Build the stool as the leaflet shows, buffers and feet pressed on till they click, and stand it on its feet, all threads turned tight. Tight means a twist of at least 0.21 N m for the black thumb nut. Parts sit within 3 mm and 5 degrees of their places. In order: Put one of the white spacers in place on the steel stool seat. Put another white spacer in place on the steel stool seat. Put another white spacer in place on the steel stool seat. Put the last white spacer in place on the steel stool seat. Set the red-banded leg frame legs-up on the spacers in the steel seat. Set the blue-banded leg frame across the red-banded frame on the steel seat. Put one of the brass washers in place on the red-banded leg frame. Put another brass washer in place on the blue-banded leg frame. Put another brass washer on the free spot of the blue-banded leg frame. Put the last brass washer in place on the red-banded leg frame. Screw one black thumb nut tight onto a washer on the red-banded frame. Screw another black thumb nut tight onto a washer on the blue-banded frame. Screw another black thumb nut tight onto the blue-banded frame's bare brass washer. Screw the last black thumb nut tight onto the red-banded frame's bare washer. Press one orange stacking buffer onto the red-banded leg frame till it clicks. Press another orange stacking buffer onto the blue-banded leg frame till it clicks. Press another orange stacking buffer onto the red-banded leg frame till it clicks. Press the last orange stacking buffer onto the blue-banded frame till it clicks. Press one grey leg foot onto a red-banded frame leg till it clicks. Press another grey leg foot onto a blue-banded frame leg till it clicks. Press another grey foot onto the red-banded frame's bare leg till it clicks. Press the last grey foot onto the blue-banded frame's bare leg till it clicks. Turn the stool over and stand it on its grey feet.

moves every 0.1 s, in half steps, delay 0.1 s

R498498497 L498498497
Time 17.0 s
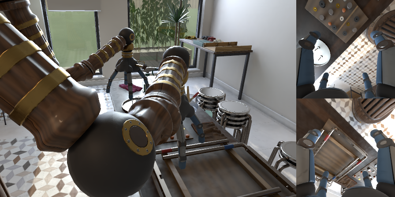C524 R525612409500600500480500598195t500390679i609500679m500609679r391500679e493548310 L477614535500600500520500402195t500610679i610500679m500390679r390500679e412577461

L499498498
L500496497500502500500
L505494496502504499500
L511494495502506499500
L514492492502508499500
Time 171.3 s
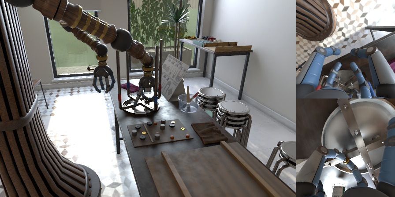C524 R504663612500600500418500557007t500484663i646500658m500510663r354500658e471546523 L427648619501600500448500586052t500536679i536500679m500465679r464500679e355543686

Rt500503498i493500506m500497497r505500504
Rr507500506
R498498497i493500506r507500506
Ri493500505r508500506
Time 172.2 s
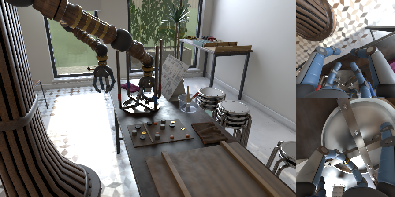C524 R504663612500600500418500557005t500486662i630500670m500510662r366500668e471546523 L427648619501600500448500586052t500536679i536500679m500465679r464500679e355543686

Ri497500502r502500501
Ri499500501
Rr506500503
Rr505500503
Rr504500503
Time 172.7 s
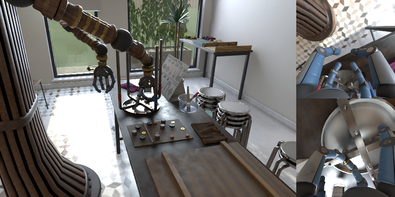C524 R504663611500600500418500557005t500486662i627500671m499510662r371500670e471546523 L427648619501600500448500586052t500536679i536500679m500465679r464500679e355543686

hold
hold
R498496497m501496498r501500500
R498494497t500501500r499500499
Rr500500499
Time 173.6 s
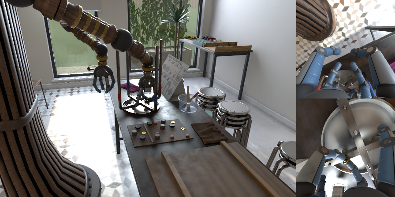C524 R504663611500600500418500558005t500486662i627500671m500510663r374500671e471546523 L427648619501600500448500586052t500536679i536500679m500465679r464500679e355543686

R498488497
R498488497
R496490498t500502499
R496490498
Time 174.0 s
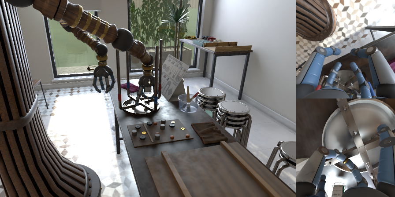C524 R504661611500600500418500557004t500486662i627500671m501509662r374500671e472545521 L427648619501600500448500586052t500536679i536500679m500465679r464500679e355543686

R499490498
R499490498m499498499
R498490497
R498490497
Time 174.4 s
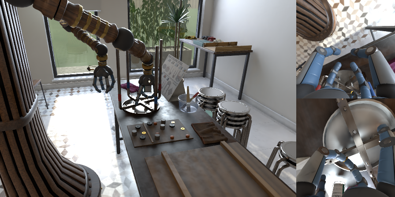C524 R503659611500600500418500558002t500487662i627500671m500508661r374500671e473544521 L427648619501600500448500586052t500536679i536500679m500465679r464500679e355543686

R498490497m500498499
R498490497
R499488498
R499488498t500502499
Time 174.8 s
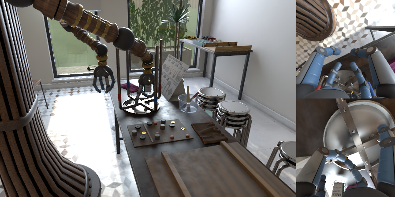C524 R503658611500600500418500558001t500487662i627500671m500507661r374500671e474544520 L427648619501600500448500586052t500536679i536500679m500465679r464500679e355543686

hold
R498496497
hold
hold
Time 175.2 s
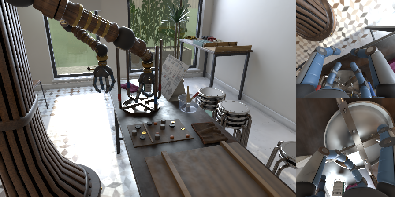C524 R503657611500600500418500557000t500488661i627500671m500507661r374500671e475543520 L427648619501600500448500586052t500536679i536500679m500465679r464500679e355543686

R493472497500496500500
R482452496500490500500
R458460486500470500500e525480472
R435482471500452500500e523490464
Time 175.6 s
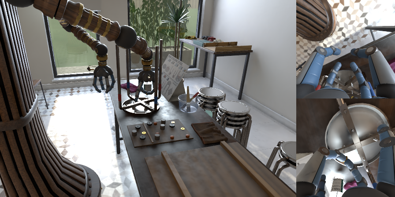C524 R502651611500600500416500554000t500488661i627500671m500507661r374500671e477541517 L427648619501600500448500586052t500536679i536500679m500465679r464500679e355543686

R441494439498446501500e529496437
R456498408498446501500e534498414
R472500392500450503500e534494404
R479500389500456503500e529490403
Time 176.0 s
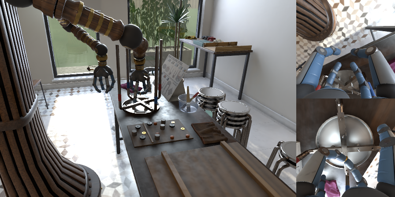C524 R490649599501600500402501518000t500488661i627500671m500507661r374500671e485539502 L427648619501600500448500586052t500536679i536500679m500465679r464500679e355544686

R484500388498460501500e524488406
R484500388498464501500e519486407
R487498389498472501500e514486406
R488498388497478502500e509484407
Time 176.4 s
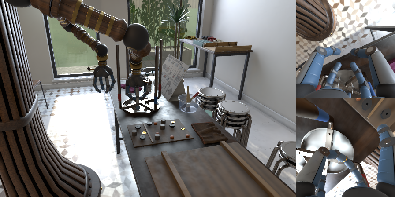C524 R486649575501600501401501486000t500488661i627500671m500507661r374500671e491536479 L427648619501600500448500586052t500536679i536500679m500465679r464500679e355543686

R495500387497486502500e505482408
R504500389498492501500m500499500e499482407
R517500390500500503500e495480407
R529500393500506503500
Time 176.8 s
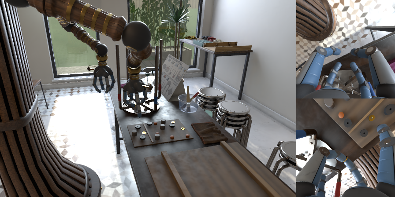C524 R485649550501600501403501474000t500488661i627500671m500508662r374500671e492532457 L427648619501600500448500586052t500536679i536500679m500465679r464500679e355543686

R544500400498510501500m500498499
R557500408498512501500
R574502425500514500500
R590504440499516498500
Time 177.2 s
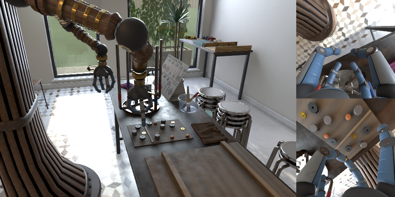C524 R497649526500600501402500482000t500488661i627500671m500508662r374500671e489527434 L427648619501600500448500586052t500536679i536500679m500465679r464500679e355543686

R598506459497514500500e502490496
R603508475498512501500e507498517
R605512489500512500500e507510530
R604516494500512497500e506518540
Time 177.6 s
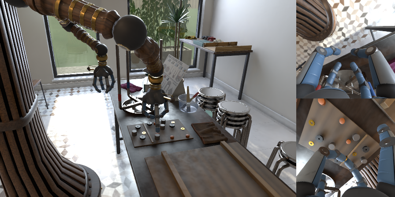C524 R520652519499600500400499492000t500488661i627500671m500508662r374500671e489527436 L427648619500600500448500586052t500536679i536500679m500465679r464500679e355543686

R595528496500510497500e506528550
R585540498500508497500
R553546499500506497500
R526544499
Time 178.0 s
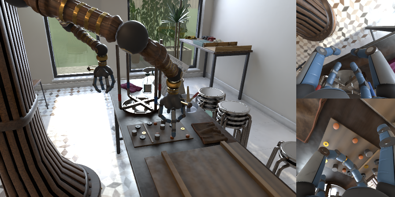C524 R539658518499600500400499499000t500488661i627500671m500508662r374500671e490532444 L427648619500600500448500586052t500536679i536500679m500465679r464500679e355543686

R506538498
R499532498
R497526500
R497524500
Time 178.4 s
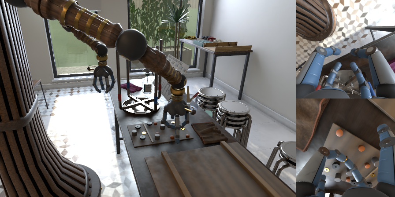C524 R542667518499600500400499500000t500488661i627500671m500508662r374500671e488540450 L427648619501600500448500586052t500536679i536500679m500465679r464500679e355543686

R499520498
R499512498e500506517
hold
R496502498t500501500r501500501
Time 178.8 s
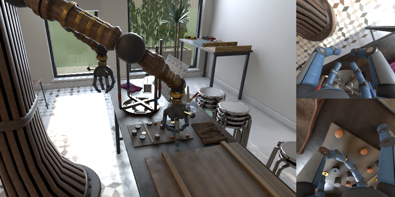C524 R542671518500600501400500500000t500488661i627500671m500508662r372500670e488541451 L427648619501600500448500586052t500536679i536500679m500465679r464500679e355543686

Ri501500500m499498499r500500501
Rr501500501
Ri499500500m500498499
Ri499500500m500499500r501500500
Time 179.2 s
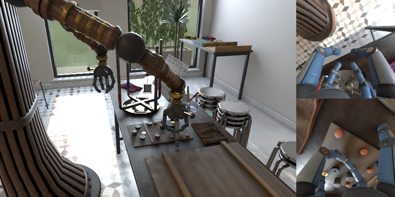C524 R542671518500600501400500500000t500488662i628500671m500507662r371500670e488541451 L427648619501600500448500586052t500536679i536500679m500465679r464500679e355543686

R496500498t500499500m500501500
R492500499t500498500m500502500
R490500500t500498500m500502500
R492498499t500497500m500503500
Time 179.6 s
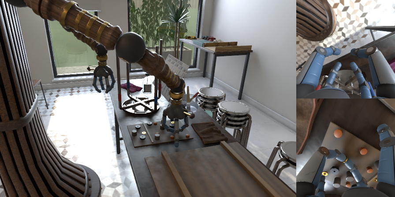C524 R542671518500600501400500500002t500487662i627500671m500508662r371500670e488541451 L427648619500600500448500586052t500536679i536500679m500465679r464500679e355543686

R490498497t500494500i504500498m500508500r498500499
R489498498t500489500i511500493m500514500r490500493
R489498498t500491501i514500491m500513501
R490498497t500495501i512500491r488500491
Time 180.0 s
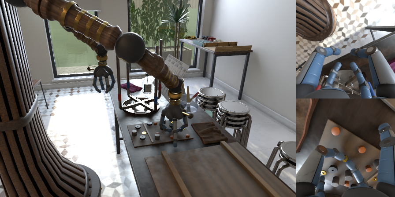C524 R540671518500600501400500500017t500480662i631500669m500516662r368500668e487541450 L427648619500600500448500586052t500536679i536500679m500465679r464500679e355543686

R490498500i508500493
R490498500i505500496r494500496
R492498499i503500497r497500498
R493498497
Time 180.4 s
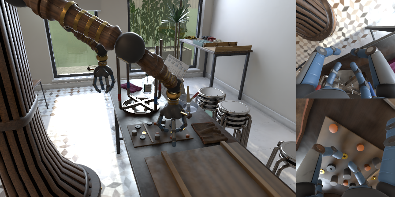C524 R538671518500600500400500500030t500475663i645500659m500525663r355500658e487541448 L427648619500600500448500586052t500536679i536500679m500465679r464500679e355543686

R496496498i501500499
R496490498
R499482498
R503478498
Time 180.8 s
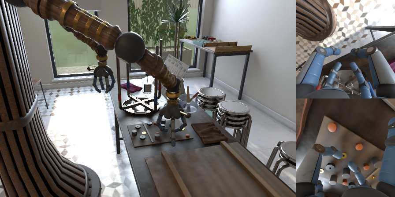C524 R537670518500600500400500500030t500475663i646500657m500525663r354500658e487540448 L427648619500600500448500586052t500536679i536500679m500465679r464500679e355543686

R506478498
R509478499
R512480499
R507486500
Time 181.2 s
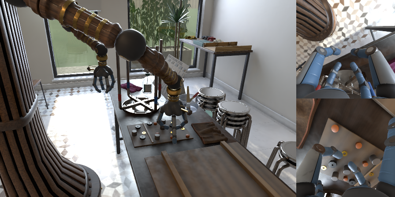C524 R539665518500600500400500500030t500475663i646500657m500525663r354500658e488537446 L427648619500600500448500586052t500536679i536500679m500465679r464500679e355543686

R502494499
hold
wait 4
R497500500
hold
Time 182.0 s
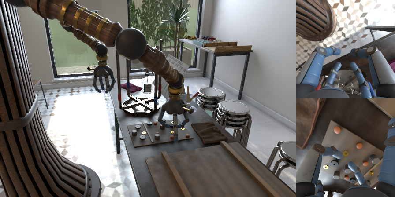C524 R540664518500600500400500500030t500475663i646500657m500525663r354500658e488537446 L427648619501600500448500586052t500536679i536500679m500465679r464500679e355543686

hold
hold
R500512497e502506516
R499528496500498500500
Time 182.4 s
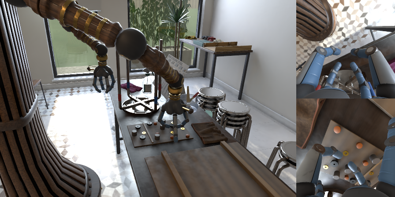C524 R540665518500600500400500500030t500475663i646500657m500525663r354500658e488537446 L427648619501600500448500586052t500536679i536500679m500465679r464500679e355543686

R499530496
R499526498
R499520498
R499514498
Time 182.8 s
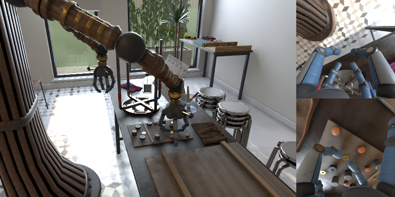C524 R540672518499600500400499499030t500475663i646500657m500525663r354500658e488541450 L427648619500600500448500586052t500536679i536500679m500465679r464500679e355543686

hold
Rm500501500
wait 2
R496502498t500505500m500496500
hold
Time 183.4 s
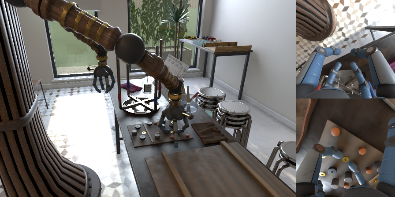C524 R540673518500600500400500499030t500475662i646500657m500525662r354500658e487542450 L427648619501600500448500586052t500536679i536500679m500465679r464500679e355543686

Rm500496500
R499500498t500504500m500496500
Rt500504501m500496501
Rt500504501m500496501
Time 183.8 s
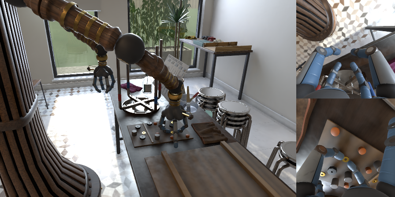C524 R540673518500600500400500499018t500482662i646500657m500519662r354500658e487542450 L427648619501600500448500586052t500536679i536500679m500465679r464500679e355543686

Rt500501499i499500501m500498499
Rt500503498i494500505m500495497r503500503
Rt500503498i493500506m500495497r507500506
R499492498i492500506r509500508
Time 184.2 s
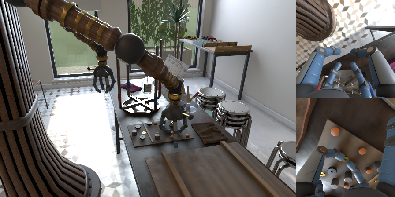C524 R540673518500600500400500499014t500484662i643500660m500517662r356500659e487542450 L427648619501600500448500586052t500536679i536500679m500465679r464500679e355543686

R499484498i492500506r508500506
R499478498i492500506r507500505
R498474497i492500505
R499474498i492500505r499500499
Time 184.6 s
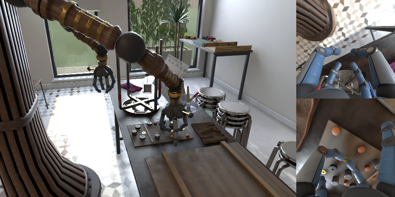C524 R540670518500600500400500499014t500484662i633500668m500517662r370500670e487540449 L427648619500600500448500586052t500536679i536500679m500465679r464500679e355543686

R499476498i492500505e508484501
R497482500i492500504r496500497
R499486498
R499490498
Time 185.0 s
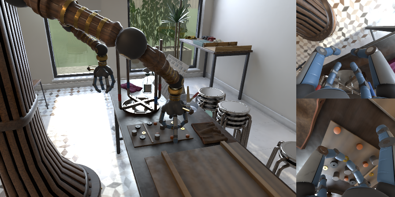C524 R540665518500600500400500499014t500484662i623500673m500517662r372500672e489537447 L427648619500600500448500586052t500536679i536500679m500465679r464500679e355543686

hold
hold
hold
R494480499
R484460499
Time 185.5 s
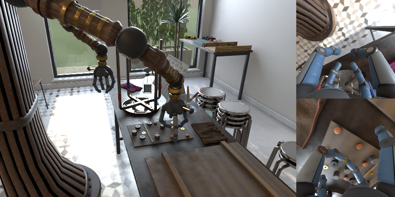C524 R540664518500600500400500499014t500484662i621500674m500517662r373500672e489535446 L427648619500600500448500586052t500536679i536500679m500465679r464500679e355543686

R460450499500496500500
R431450500500492500500e503466463
R411462500500490500500e500468463
R400474501501490502500e497480468
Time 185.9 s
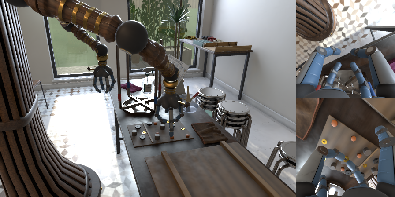C524 R531655518501600500400501496014t500484662i621500674m500517662r373500672e490529439 L427648619500600500448500586052t500536679i536500679m500465679r464500679e355543686

R394484507500490503500
R396490516500488503500
R401492530500488503500
R407494545498486501500
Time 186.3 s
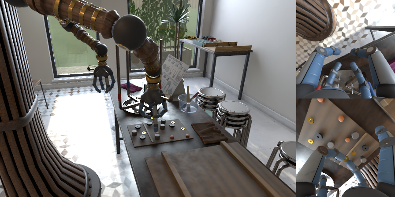C524 R506650521500600500401500487014t500484662i621500674m500517662r373500672e489526433 L427648619500600500448500586052t500536679i536500679m500465679r464500679e355543686

R419496566500486500500e514510554
R433498578501488502500
R450498588500490503500
R466498596500494503500
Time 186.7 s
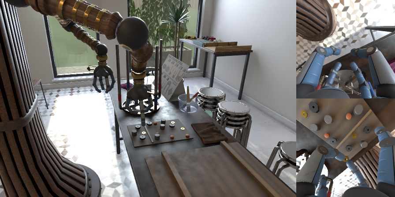C524 R491650534500600500402501478014t500484662i621500674m500517662r373500672e491528442 L427648619500600500448500586052t500536679i536500679m500465679r464500679e355543686

R482498599
R496498601502502499500e504516595
R502498602502506499500e501514598
R502498602502508499500e496516597
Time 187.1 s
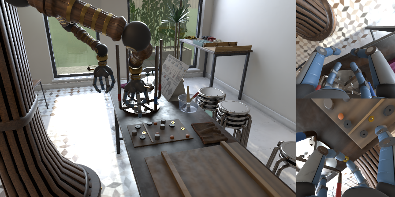C524 R486649556499600500403499476014t500484662i621500674m500517662r373500672e493533463 L427648619500600500448500586052t500536679i536500679m500465679r464500679e355543686

R496498601502508499500e490516596
R492498602502506499500e484514598
R484498600502506499500e478514597
R481498600502506499500e474512597
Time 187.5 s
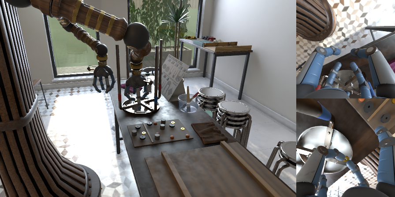C524 R486650580499600499402499482014t500484662i621500674m500517662r373500672e490536485 L427648619500600500448500586052t500536679i536500679m500465679r464500679e355543686

R480498598502506499500e470508598
R480498598503506498500e464508597
R484498600503514498500e457508598
R497498596502524499500e451508597
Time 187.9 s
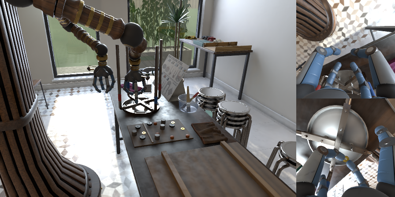C524 R481650606499600499401499488014t500484662i621500674m500517662r373500672e481538513 L427648619500600500448500586052t500536679i536500679m500465679r464500679e355543686

R520496569502538499500e459506574
R543496536503550498500e475504545
R562498500503554498500
R569498475502556499500
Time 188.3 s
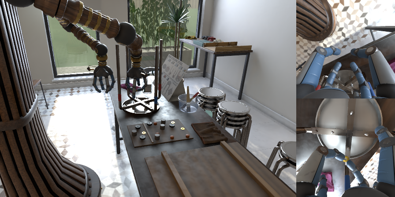C524 R485650619499600499401499515014t500484662i621500674m500517662r373500672e475539523 L427648619501600500448500586052t500536679i536500679m500465679r464500679e355543686

R568504464502554499500
R562510466502548499500
R546518475500536497500
R528522485500524497500
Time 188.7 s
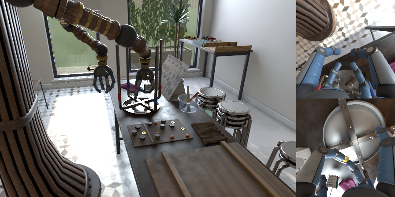C524 R500651613499600500415499553014t500484662i621500674m500517662r373500672e476541519 L427648619500600500448500586052t500536679i536500679m500465679r464500679e355543686

R511514492500512497500
R501504494
hold
hold
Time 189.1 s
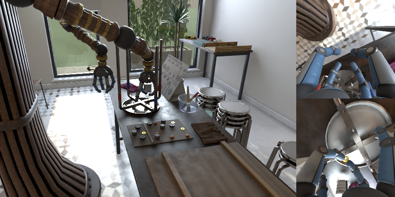C524 R504655612501600500422500563014t500484662i621500674m500517662r373500672e475543519 L427648619501600500448500586052t500536679i536500679m500465679r464500679e355543686

hold
hold
R498496497
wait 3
R498508497
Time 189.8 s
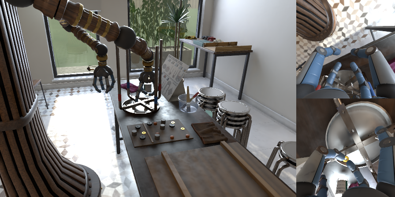C524 R504654611501600500422500562014t500484662i621500674m500517662r373500672e476542519 L427648619501600500448500586052t500536679i536500679m500465679r464500679e355543686

R498518497
R496518495
R498514497500500500500e487502519
R499512498
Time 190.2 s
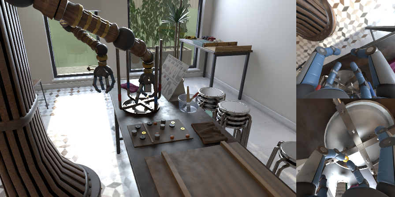C524 R504658611500600500422500562014t500484662i621500674m500517662r373500672e474544520 L427648619501600500448500586052t500536679i536500679m500465679r464500679e355543686

R499510498
R498514497
R498516497
hold
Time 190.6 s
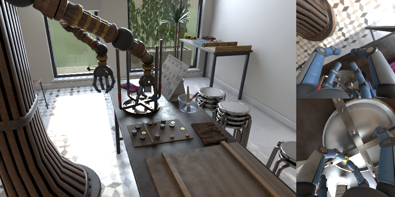C524 R504662611500600500422500563014t500484663i621500674m500517662r373500672e471546523 L427648619501600500448500586052t500536679i536500679m500465679r464500679e355543686

R498500497
hold
hold
Rt500502499m500498499r498500498
Rt500499500m500499500r499500500
